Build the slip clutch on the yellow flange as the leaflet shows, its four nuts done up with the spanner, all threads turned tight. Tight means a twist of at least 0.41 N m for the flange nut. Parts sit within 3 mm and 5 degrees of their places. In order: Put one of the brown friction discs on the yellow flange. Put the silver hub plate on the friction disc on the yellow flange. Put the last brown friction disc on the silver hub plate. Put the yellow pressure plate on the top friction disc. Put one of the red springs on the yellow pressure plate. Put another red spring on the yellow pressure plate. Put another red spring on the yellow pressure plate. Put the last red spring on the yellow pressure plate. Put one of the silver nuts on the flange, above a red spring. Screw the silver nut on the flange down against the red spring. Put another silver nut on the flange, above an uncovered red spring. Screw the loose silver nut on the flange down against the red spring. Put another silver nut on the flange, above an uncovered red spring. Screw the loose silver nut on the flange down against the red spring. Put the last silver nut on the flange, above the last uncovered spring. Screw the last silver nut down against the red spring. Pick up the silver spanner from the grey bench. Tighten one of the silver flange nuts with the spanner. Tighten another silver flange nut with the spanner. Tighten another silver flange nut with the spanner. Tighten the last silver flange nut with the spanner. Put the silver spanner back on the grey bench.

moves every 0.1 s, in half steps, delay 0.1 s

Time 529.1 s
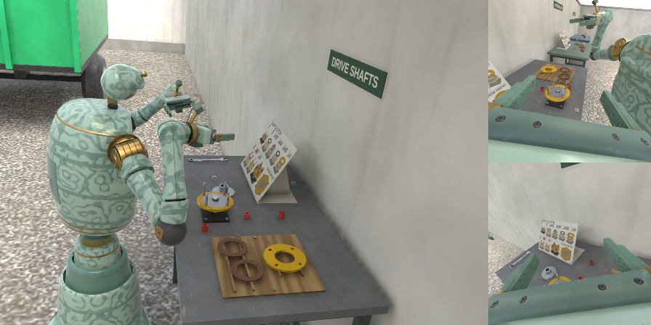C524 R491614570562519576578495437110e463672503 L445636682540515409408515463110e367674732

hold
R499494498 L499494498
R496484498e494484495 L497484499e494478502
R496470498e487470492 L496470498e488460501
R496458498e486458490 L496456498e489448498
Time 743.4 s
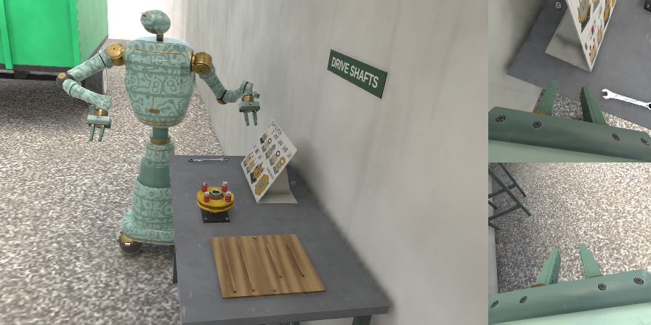C524 R329696723500570429400501500033e268643798 L527675779522580444407500464037e483663867

B474534471
B473535469
B472535469
B473535470
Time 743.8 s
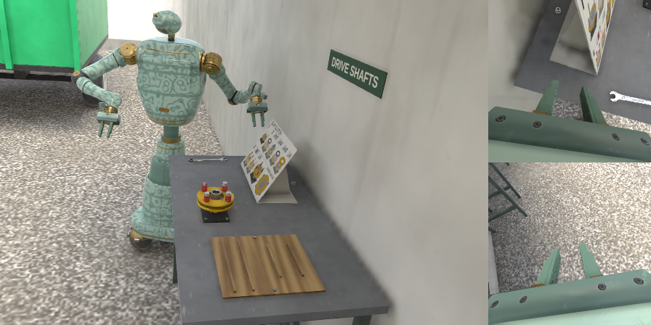C524 R335696739494570429400501509033e281643819 L537676778517580443404500472037e500663869

B474533471
B476531473
B478529475
B480526478
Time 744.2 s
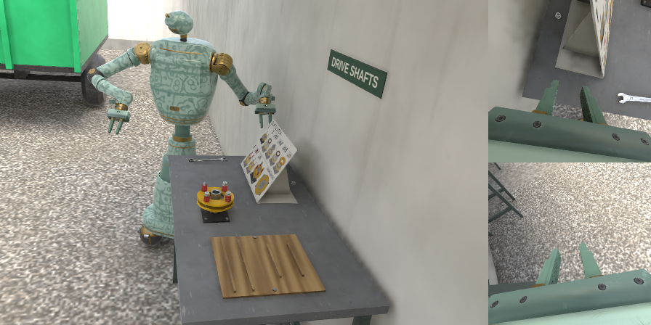C524 R342696755488570430402500518033e295643839 L547676776512580441402500480037e518663869

B483521482
B487516486
B491511490
B495506494
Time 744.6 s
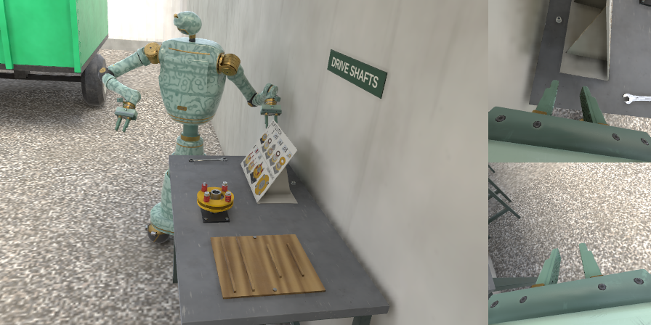C524 R348696765484570431403500523033e305643851 L553676774508580441401500486037e530663869

hold
hold
hold
hold
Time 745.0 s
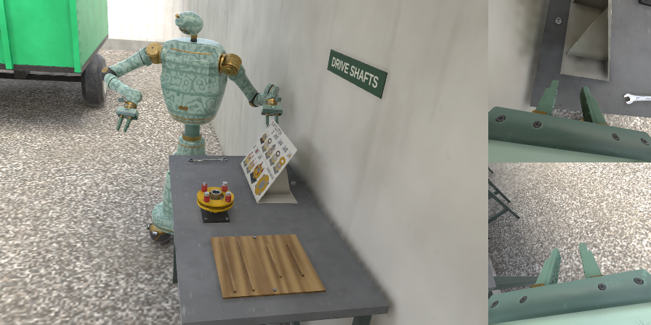C524 R348696766483570431403501524033e307643853 L554676773508580441401500487037e532663869

hold
R500502500 L500502500e507492507
R500514500e501518502 L500512500e525476522
R500528500e502536503 L500526500e538468530
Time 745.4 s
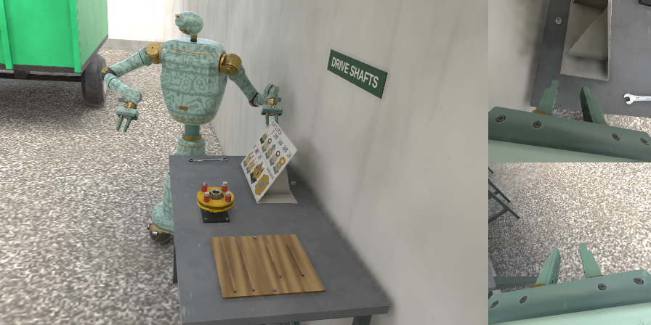C524 R348696766483570431403500524033e307643853 L554676773508580441401500487037e532662869

R500540500e499548503 L500540500e536472528
R500548500500500500500e501552502 L500548500500500500500e529480524
R500552500e501554502 L500550500e520488518
R500546500e500550500 L501546502e515496511
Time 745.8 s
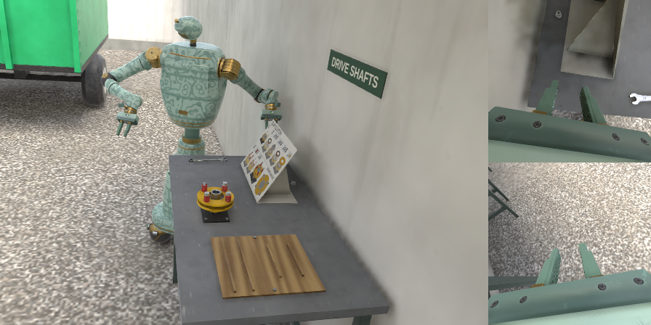C524 R348705766483571431403501524033e307652854 L554684773508580441401500487037e539656875

R501542502e498548501 L501542502e513500508
R498540501e498546501 L500540500e511502505
R500538500e497544499 L498538501e508502504
R500538500e499546498 L498538501e507500503
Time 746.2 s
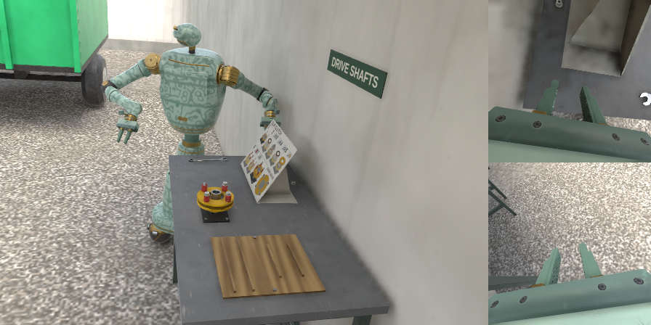C524 R348715766483571431403501524033e307663854 L554694773508580441401500487037e542656877

R500538500e497546499 L500540500e508498502
R500540500e497546499 L500540500e507496500
R500538500e497546499 L501538502e503504501
R500528500e497544499 L501528502e496514501
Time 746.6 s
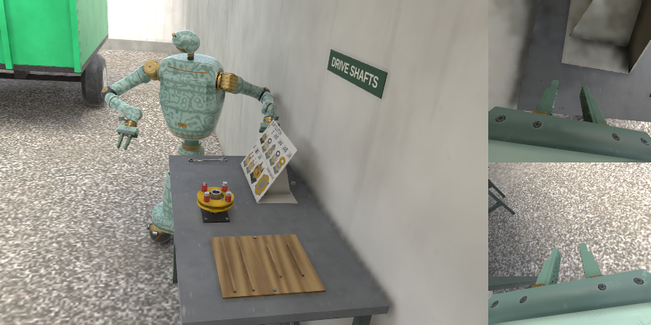C524 R348724766483571431403501524033e306673854 L554703773508580441401500487037e544656878

R500512500e498532501 L501514502e494514502
Le497506502
hold
hold
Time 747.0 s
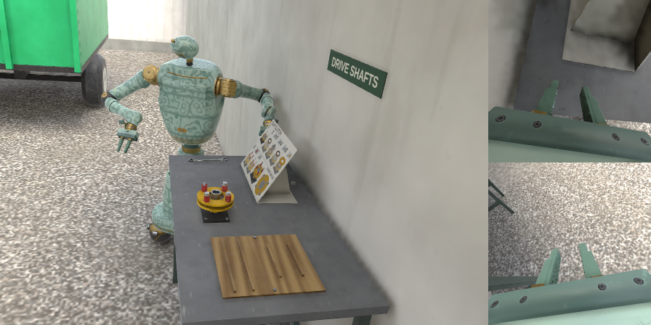C524 R348727766483571431403501524033e306680854 L554707773508580441401500487037e543658878

hold
hold
Le494516499
Le480550499
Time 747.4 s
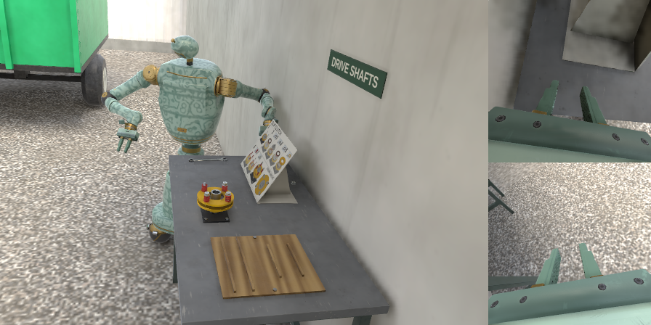C524 R348727766483571431403501524033e306680854 L554707773508580441401500487037e543658878

Le469572497
Le465576492
L500500500e465574485
Le464576479
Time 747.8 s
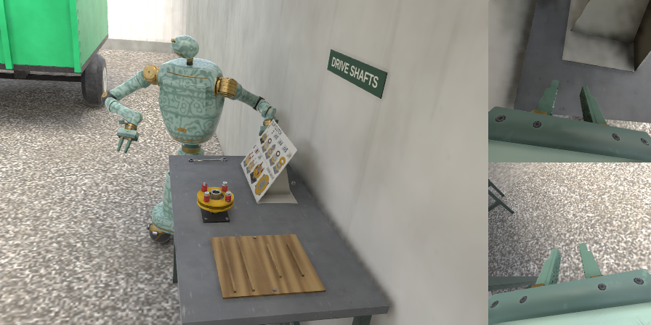C524 R348727766483571431403501524033e306680854 L554707773508580441401500487037e537671877

L499500498500500500500e468562478
Le482534488
hold
hold
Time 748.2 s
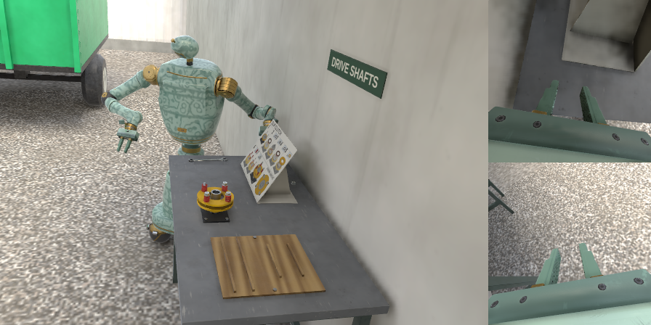C524 R348728766483571431403501524033e306680854 L554707773508580441401500487037e531683873

hold
L515498494500496500500
L531498486498494501500
L538496474498490501500
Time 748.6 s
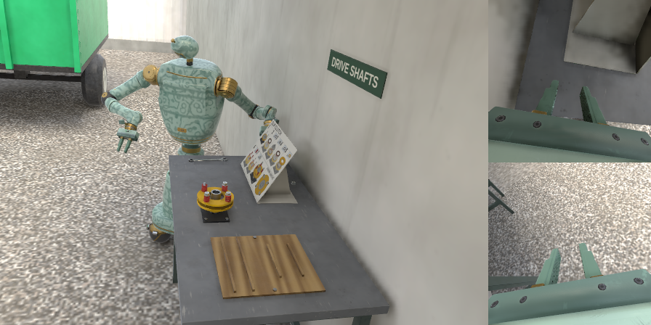C524 R348728766483571431403501524033e306680854 L556707772509580441401500485037e532683872

L538496467500486500500
L537496458499486498500e530506455
L533496453499490498500e529508451
L530496448e533502448
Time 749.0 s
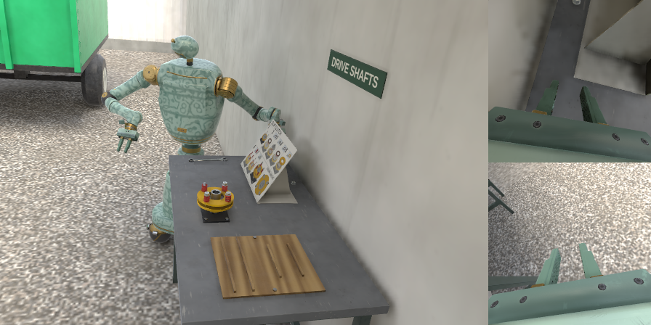C524 R348728766483571431403501524033e306680854 L564706764514580441403499477037e538683865

L527496445500498500500e533498446
L524498443
L521498442
L518498441
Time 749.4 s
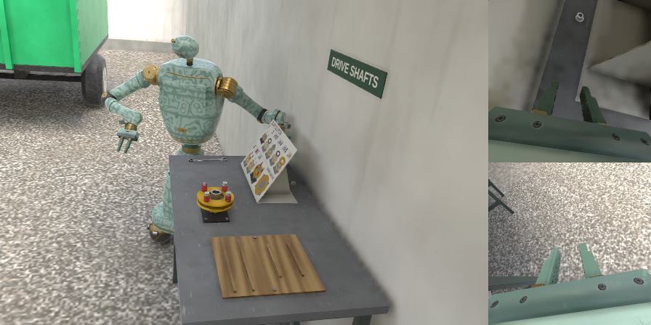C524 R348728766483571431403500524033e306680854 L570706752514580441403499475037e546683853

L515496441
L513496445
L511498453
L506498474
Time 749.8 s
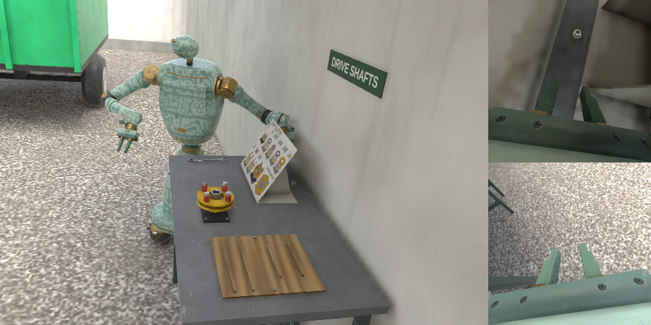C524 R348728766483571431403500524033e306680854 L573705739514580441403499475037e551681841

L502498492
hold
hold
L504498478
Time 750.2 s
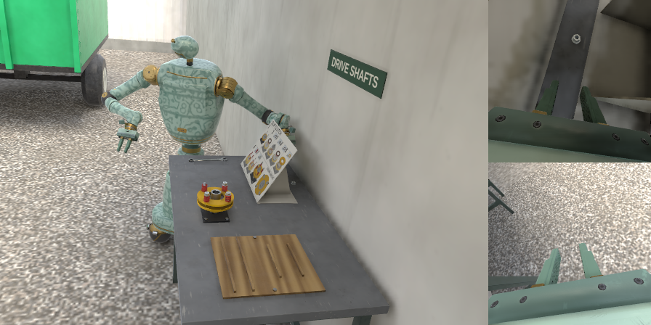C524 R348728766483571431403500524033e306680854 L574705737514580441403499475037e553680838

L510498454
L512498443e511490446
L512498443
L512496443
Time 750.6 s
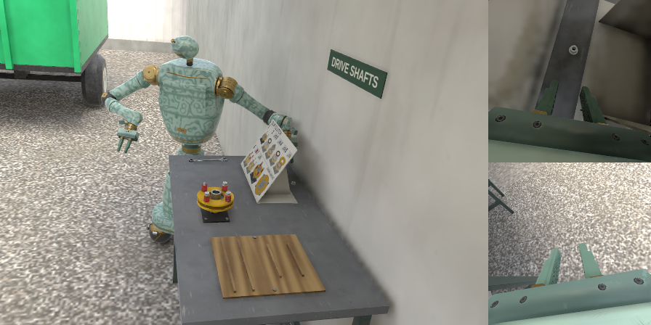C524 R348728766483571431403500524033e306680854 L576705727514580441403499475037e555678831

L515494444
L514494442
L512494443
L511494446
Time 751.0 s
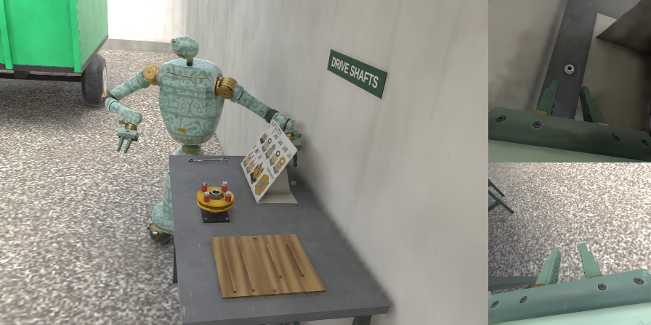C524 R348728766483571431403500524033e306680854 L579704715514580441403499475037e557673819

L513494455
L506494474
L502496492
hold
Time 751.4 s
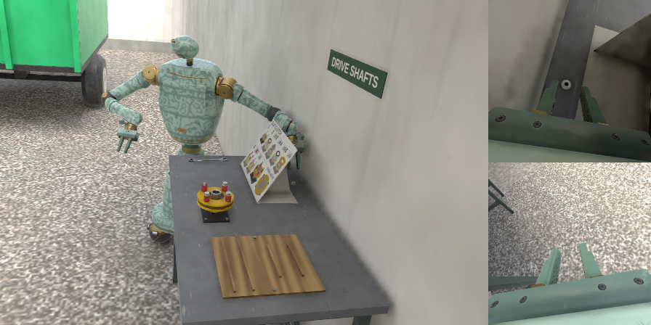C524 R348728766483571431403500524033e306680854 L581703707514580441403499475037e558667810

hold
L504522495500498500500
L505542487
L506548481500498500500
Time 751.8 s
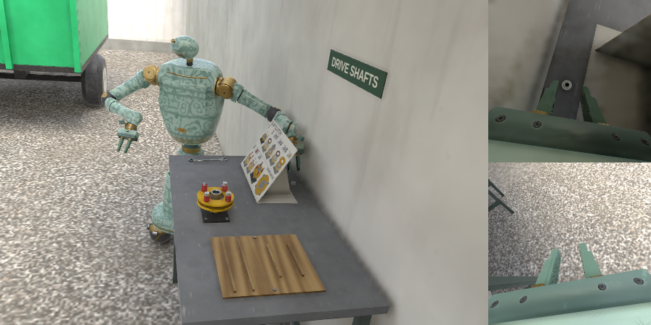C524 R348728766483571431403501524033e306680854 L582706706515580442403499475037e558667809

L505548482
L504540485
L504532488
L502524492
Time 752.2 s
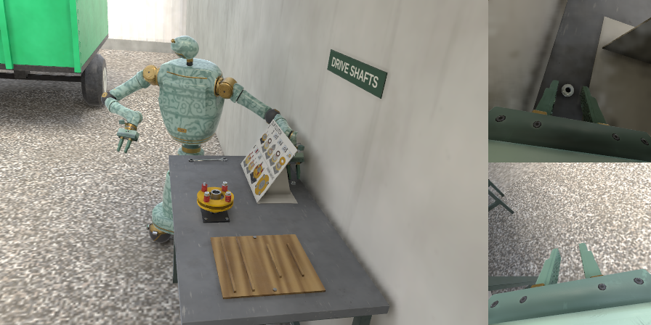C524 R348728766483571431403500524033e306680854 L583716702515580442403499474037e556669804

L501518494
L501510497
L499502498498500501476
hold
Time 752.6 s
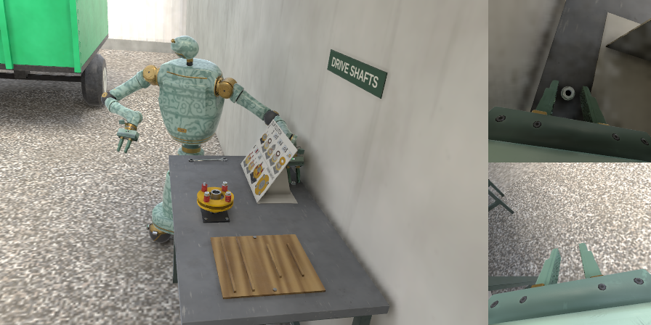C524 R348728766483571431403500524033e306680854 L583719700515580442403499474037e555670802

hold
hold
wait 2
L499478503
L500458507
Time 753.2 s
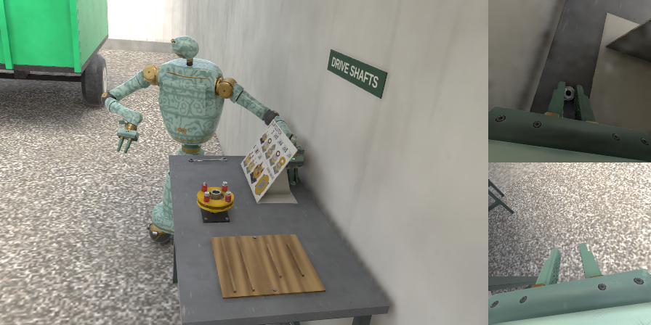C524 R348728766483571431403500524033e306680854 L583719701514580441403498474016e555670802

L496446522e514486527
L490446538e514496541
L488458557e511510558
L486470571e503526568
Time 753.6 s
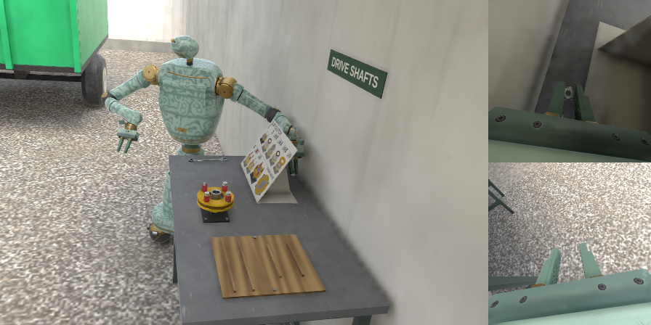C524 R348728766483571431403501524033e306680854 L581708707515579441403499474016e558668808

L484478579
L483484582
L483490582
L483494582502500499500
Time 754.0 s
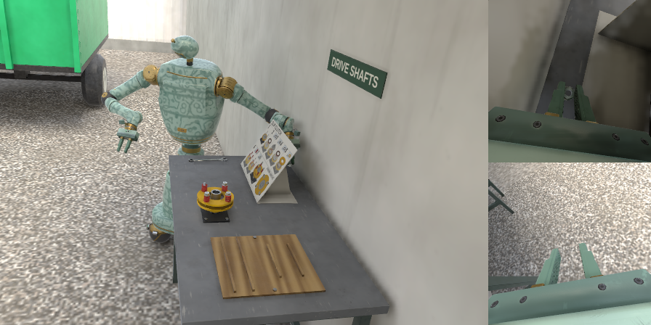C524 R348728766483571431403501524033e306680854 L578703724515579441403499474016e557674824

L482498583
L479500582
L478500581501502502500
L477500579501504502500
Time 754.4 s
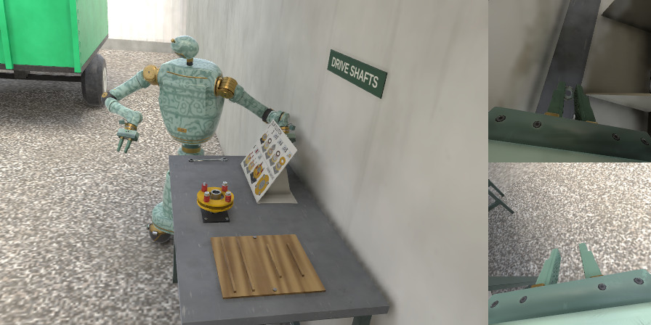C524 R348728766483571431403500524033e306680854 L573703741516579441403500474016e553678840

L472500580500508500500e465514573
L467500579500510500500e459514572
L462502575501510502500
L456502569501508502500
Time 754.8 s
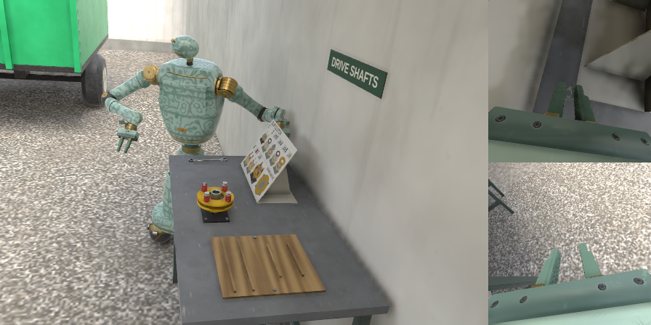C524 R348728766483571431403500524033e306680854 L567702758513579440402500479016e546681856

L449502557501506502500
L450500544
L468500524
L488502508
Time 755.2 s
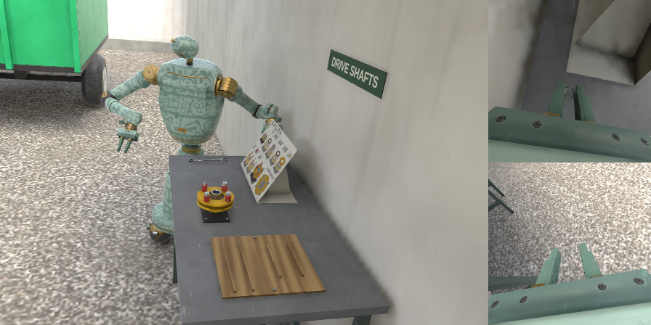C524 R348728766483571431403501524033e306680854 L557702769511580440402500483016e537681868

L498502501
L500500500498502501500
hold
hold
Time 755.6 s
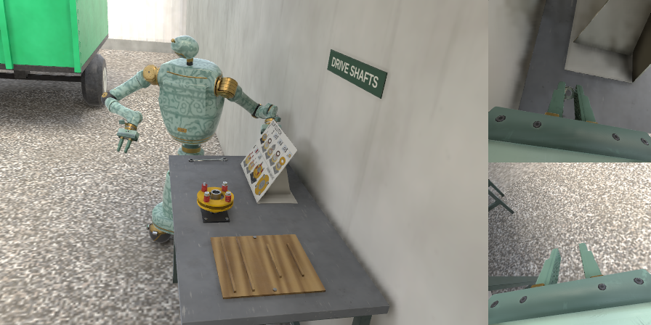C524 R348728766483571431403501524033e306680854 L557703769510579440401499483016e536681870

R500498500
R500490500e502494503 L500492500e512476506
R500476500498500501500e503482505 L498478501e526440516
R501462502e505468507 L499464503e534414521
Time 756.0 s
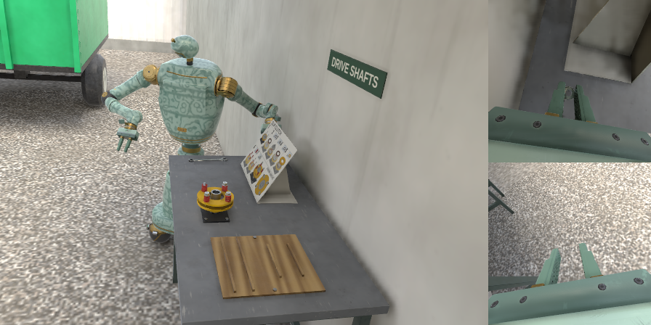C524 R348726766483571431403500524033e306679854 L556701769510579440401499483016e537679870

R501452502e505460507 L502454503e536406517
R500446500e505456507 L501448502e533406513
R500450500e505456507 L500450500e527416508
R500454500e505456507 L500452500e523426506
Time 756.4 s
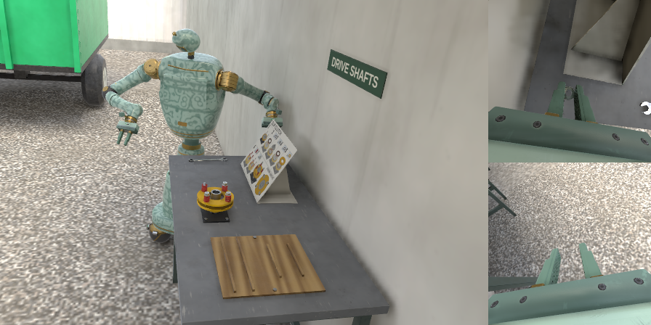C524 R348715766483570431403500524033e307671855 L556691769510579440401499483016e545660874

R500460500e503458505 L500458500e519434504
R500458500e503458505 L500458500e519434504
R500458500e503458505 L500458500e518434502
R501460502e503458505 L500458500e516440501
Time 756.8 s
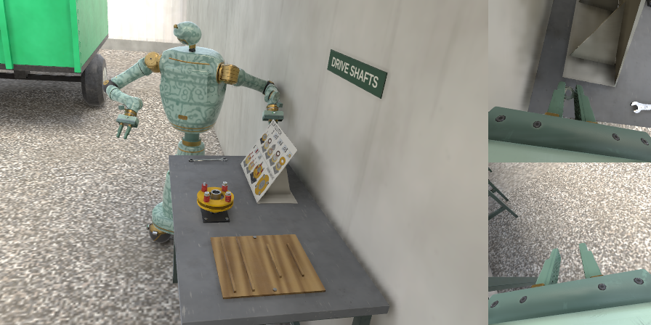C524 R348706766483570431403500524033e308662856 L556681769510579440401499483016e549644875

R501500502 L501500502
L502494499
hold
hold
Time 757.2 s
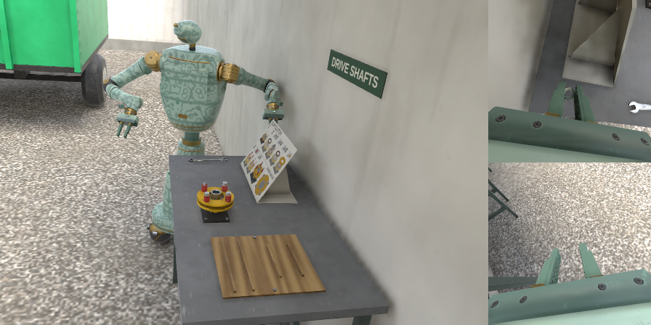C524 R348705766483570431403500524033e308660856 L556681769510579440401499483016e550641875

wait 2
B502498501
B507493505
B513486509
B520480513
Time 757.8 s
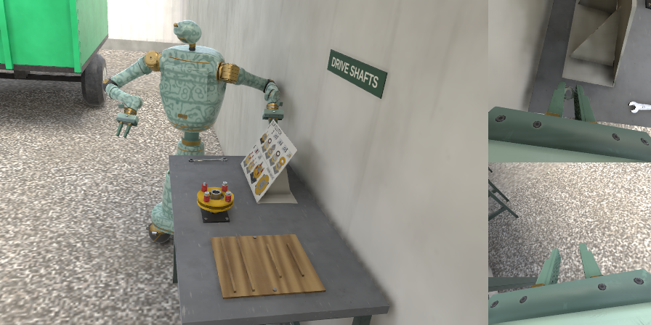C524 R348705765483570431403500524033e307660855 L556681770510579440401499483016e549641875

B525475516
B529471519
B532467521
B535465523
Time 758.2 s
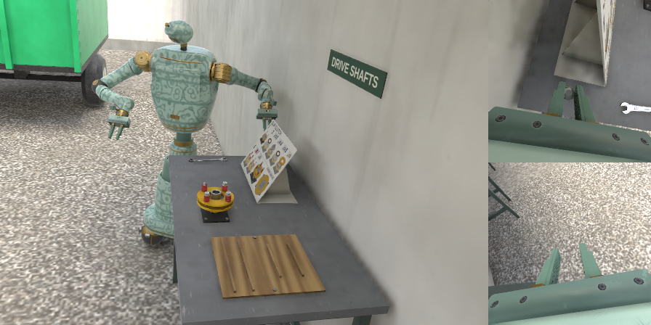C524 R339705754486570430402500519033e294660842 L547681768513579440402499478016e535641873

B535464523
B535465523
B533467522
B531470520
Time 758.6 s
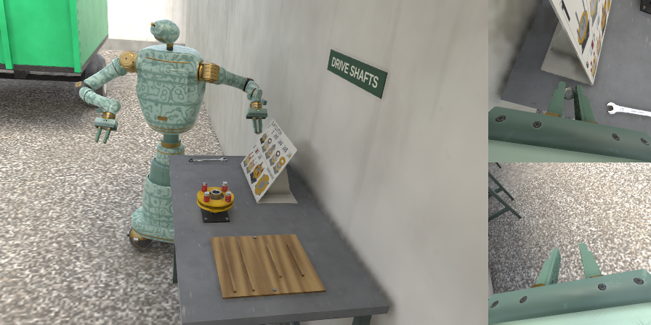C524 R328705737491570429401500512033e277660822 L534680766517579441404499472016e515641870

B526473517
B521478514
B515484511
B509491506
